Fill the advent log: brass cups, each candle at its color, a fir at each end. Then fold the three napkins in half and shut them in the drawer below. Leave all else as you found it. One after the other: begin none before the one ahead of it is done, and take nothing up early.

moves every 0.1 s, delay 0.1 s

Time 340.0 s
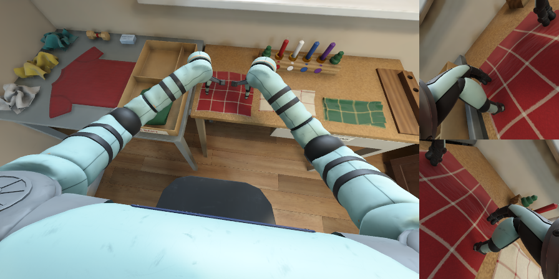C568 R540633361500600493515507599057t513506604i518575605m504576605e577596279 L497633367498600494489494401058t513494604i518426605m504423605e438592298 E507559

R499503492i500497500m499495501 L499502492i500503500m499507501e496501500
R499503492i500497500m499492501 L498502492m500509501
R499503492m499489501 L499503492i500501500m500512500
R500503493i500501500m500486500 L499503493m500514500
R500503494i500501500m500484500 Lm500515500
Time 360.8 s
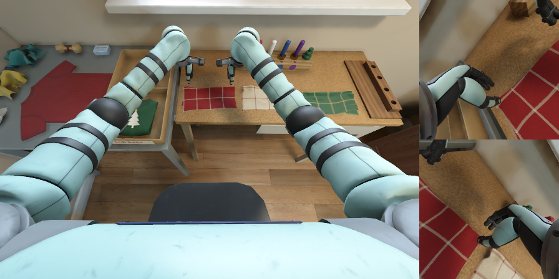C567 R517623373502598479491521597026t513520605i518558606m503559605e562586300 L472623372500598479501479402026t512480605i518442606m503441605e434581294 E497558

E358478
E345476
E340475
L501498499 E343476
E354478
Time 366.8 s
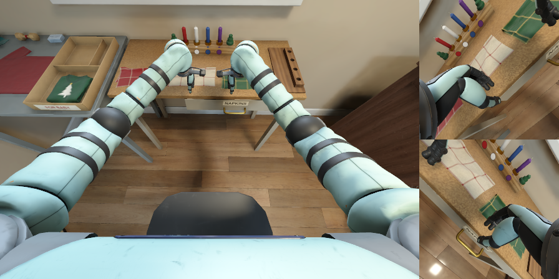C564 R525624371501598479496521598026t513520605i518558606m503559605e565586295 L480624373499598479496479402026t512480605i518442606m503441605e437581297 E500555

hold
hold
hold
hold
hold
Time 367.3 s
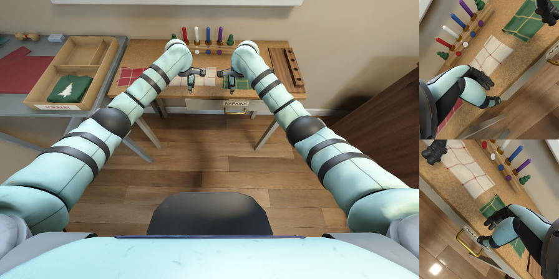C564 R525624371501598479496521598026t513520605i518558606m503559605e566586295 L480624373499598479496479402026t512480605i518442606m503441605e437581298 E500555

R501499496502500500500
R502499494504500500500
R503500492505500500500
R503502490507500500500
R504503487509501500500
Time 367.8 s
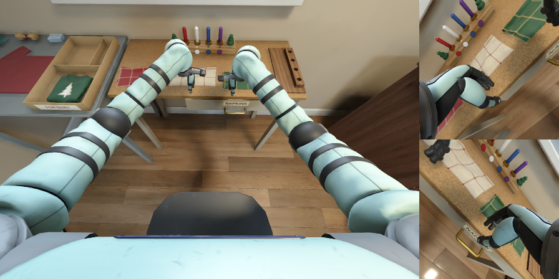C564 R526624369501599486496514599026t513520605i518558606m503559605e568589293 L480624373499598479496479402026t512480605i518442606m503441605e437581297 E500555

R505503485510501500500
R505504484512500500500
R505505483513500501500
R506506483513500501500
R505507485513500500500
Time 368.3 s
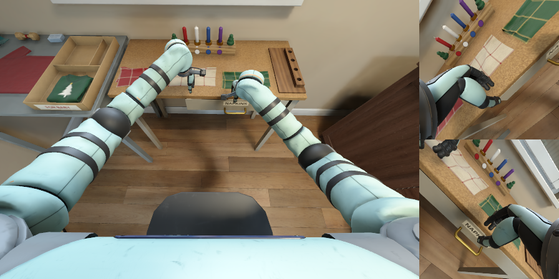C564 R529627362500600508497492600026t513520605i518558606m503559605e578599282 L480624373499598479496479402026t512480605i518442606m503441605e437581298 E500555

R505510488513501500500
R505515491513501500500
R505519494513501500500
R505521496513500500500
R505523498513500500500
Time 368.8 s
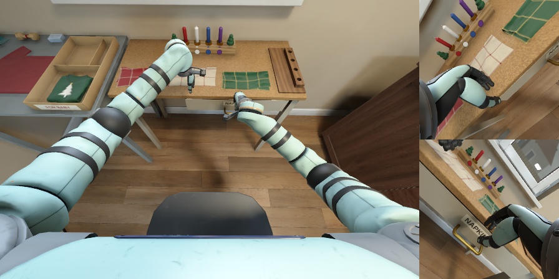C564 R531636358500594533499467594026t513520605i518558606m503559605e585607270 L480624373499598479496479402026t512480605i518442606m503441605e437581298 E500555

R506524499513501500500e502507487
R505523500512501500500
R504523501511500500500
R503523504509500500500
R503522507507500500500
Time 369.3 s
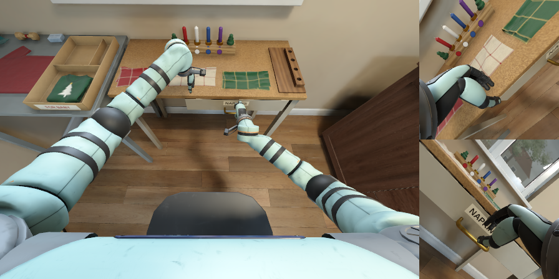C564 R534649359500585553499447585026t513520605i518558606m503559605e585611262 L480624373499598479496479402026t512480605i518442606m503441605e437581298 E500555

R501519508
R501516509
R500512508501500500500
R500508506
R500504504
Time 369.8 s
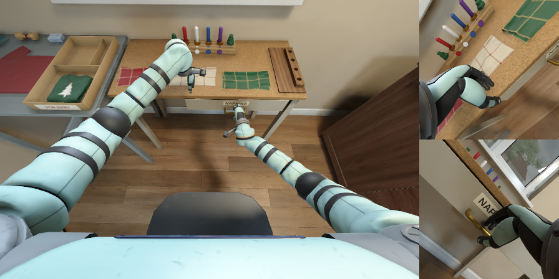C564 R535660364499582557499443582026t513520605i518558606m503559605e578612264 L480624373499598479496479402026t512480605i518442606m503441605e437581298 E500555

R500501502
R500500501
hold
R500498499
hold
Rt500504500i500496500m500497500
Rt500506500i500493500m500495500
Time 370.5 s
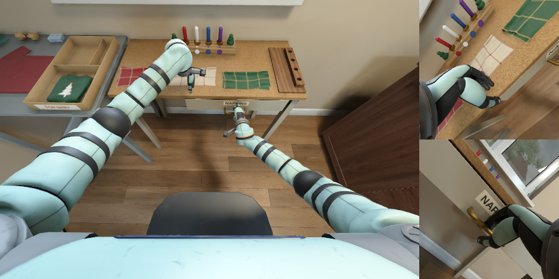C564 R535661365499582557499443582026t513520605i518558606m503559605e577612265 L480624373499598479496479402026t512480605i518442606m503441605e437581298 E500555

Rt500506500
Rt500505500i500493500m500495500
Rt500505500i500493500m500495500
Rt500505500i500493500m500495500
Rt500505500i500492499m500495500
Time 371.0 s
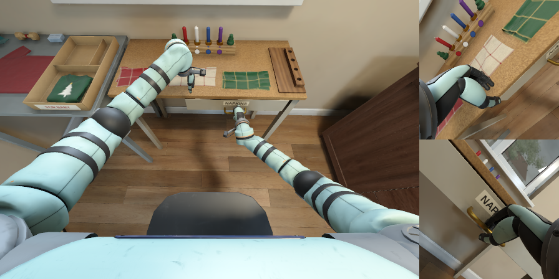C564 R535661365499582557499443582011t513527605i518550606m503552605e577612265 L480624373499598479496479402026t512480605i518442606m503441605e437581298 E500555

Rt500505500m500495500
Rt500505500i500498499m500495500
Rt500505500m500495500
Rt500506498i499493498m500499499
Rt502517492i498484494m501496497
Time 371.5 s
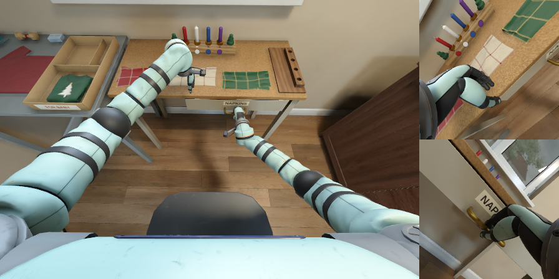C564 R535661365499582557499443582000t513533605i518546606m503545606e577612265 L480624373499598479496479402026t512480605i518442606m503441605e437581298 E500555

Rt504527485i497477489m501492495
Rt504529483i498475487m501491495
Rt504528484
hold
Rm500494497
hold
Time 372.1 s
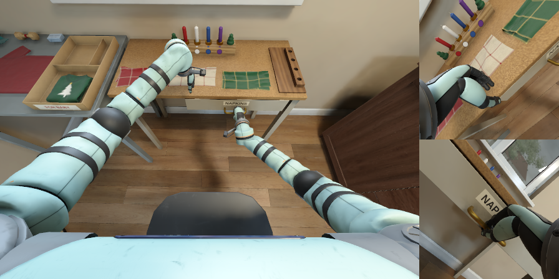C564 R535661365499582557500443582000t513536604i518544606m504542604e576612265 L480624372499598479496479402026t512480605i518442606m503441605e437581297 E500555

hold
R499496497
R499496495
R500496491
R500496488
R500496486
R500496485
R500496484
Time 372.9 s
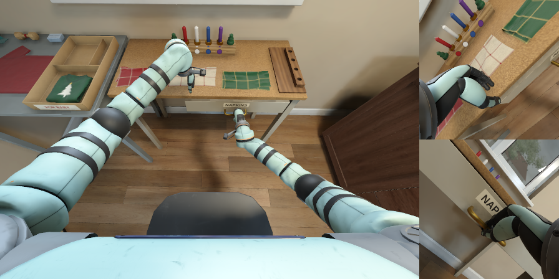C565 R535661362499582557500443582000t513536603i518544606m504542604e578613261 L480624372499598479496479402026t512480605i518442606m503441605e437581297 E500555

R500496484
R500496484
R500496484
R500496484
R500496484
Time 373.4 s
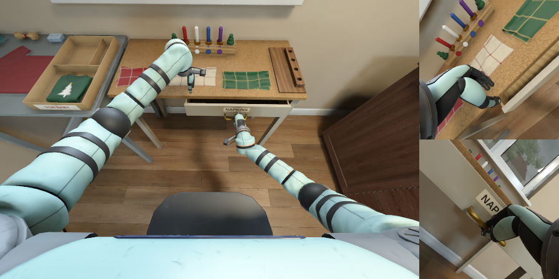C565 R535661355499582557500443582000t513536603i518544606m504542604e580615255 L480624372499598479496479402026t512480605i518442606m503441605e437581297 E500555

R500496484
R500496484
R500496485
R500496487
R501496490
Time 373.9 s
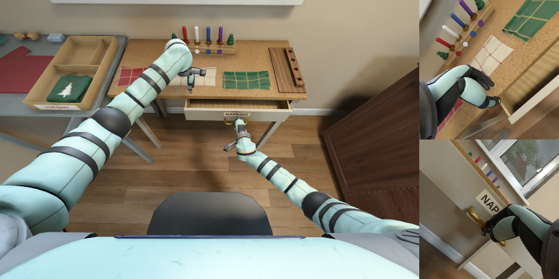C565 R535661348499582557500443582000t513536603i518544606m504542604e582616249 L480624372499598479496479402026t512480605i518442606m503441605e437581297 E500555

R501496493
R500496495
hold
hold
hold
R501496494
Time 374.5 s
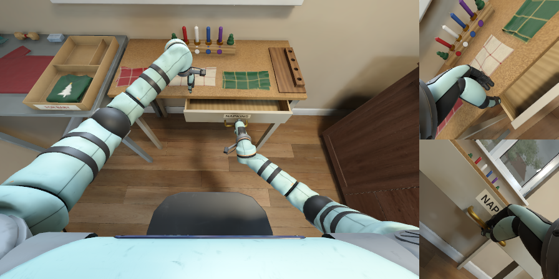C565 R535661345499582557500443582000t513536603i518544606m504542604e582617247 L480624372499598479496479402026t512480605i518442606m503441605e437581297 E500555

R501496491
R501496489
R501496486
R501496484
R501496483
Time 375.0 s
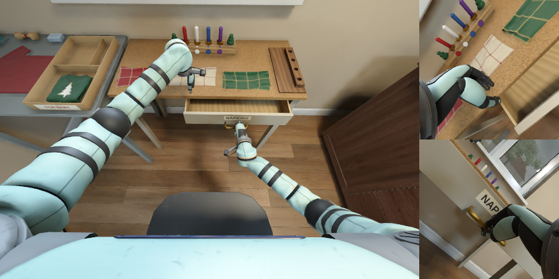C565 R535661342499582557500443582000t513536603i518544606m504542604e583617244 L480624372499598479496479402026t512480605i518442606m503441605e437581297 E500555

R501496483
R501496482
R501496482
R501496482
R501496482
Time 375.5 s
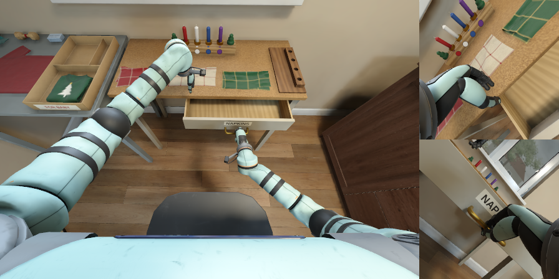C564 R535661334499582557500443582000t513536603i518544606m504542604e585618237 L480624372499598479496479402026t512480605i518442606m503441605e437581297 E500555

R501496482
R501496482
R501496483
R501496483
R502496482
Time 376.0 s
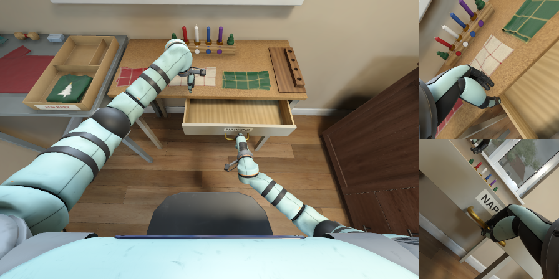C564 R535661326499582557500443582000t513536603i518544606m504542604e586618230 L480624372499598479496479402026t512480605i518442606m503441605e437581297 E500555

R502496482
R502496483
R502496485
R502496487
R502496490
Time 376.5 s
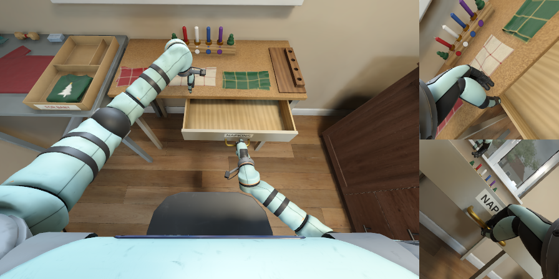C564 R535661319499582557500443582000t514536604i518544606m504542604e587618224 L480624373499598479496479402026t512480605i518442606m503441605e438581297 E500555

R502496493
hold
hold
hold
R502496496
R502496494
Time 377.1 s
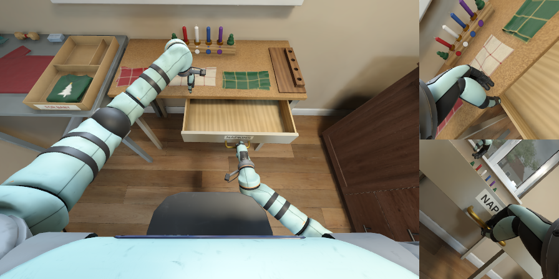C564 R535661316499582557500443582000t514536603i518544606m504542604e587618222 L480624373499598479496479402026t512480605i518442606m503441605e438581297 E500555

R502496492
R502496491
R502496491
R502496492
R502496492
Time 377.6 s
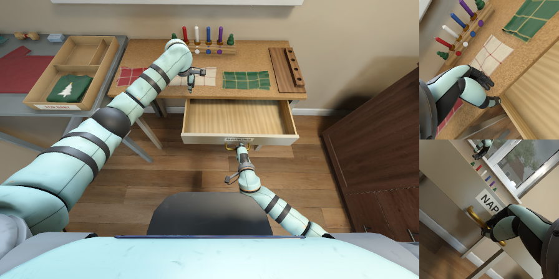C564 R535661314499582557500443582000t514536603i518544606m504542604e587617220 L480624373499598479496479402026t512480605i518442606m503441605e438581297 E500555

R502496491
R502496491
R502496491
R502496491
R502496492
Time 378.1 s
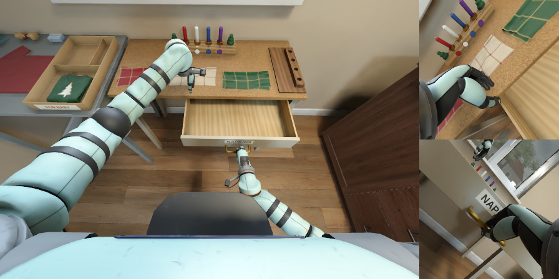C564 R535661311499582557500443582000t514536603i518544606m504542604e588617218 L480624373499598479496479402026t512480605i518442606m503441605e438581297 E500555

R502496492
R502496491
R502496491
R502496491
R502496491
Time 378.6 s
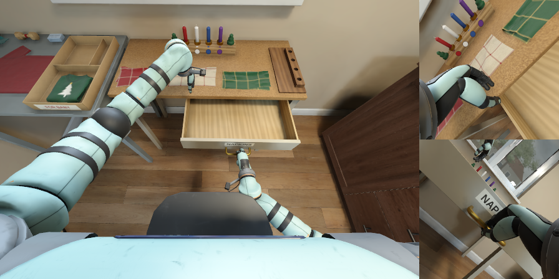C564 R535661308499582557500443582000t514536603i518544606m504542604e588616215 L480624373499598479496479402026t512480605i518442606m503441605e438581297 E500555

R502496491
R503496491
R503496492
R502496494
hold
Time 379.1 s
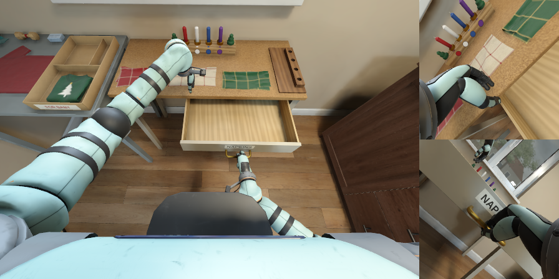C564 R535661305499582557500443582000t514536603i518544606m504542604e588616213 L480624373499598479496479402026t512480605i518442606m503441605e438581298 E500555

hold
R500498499
hold
R501498498
hold
hold
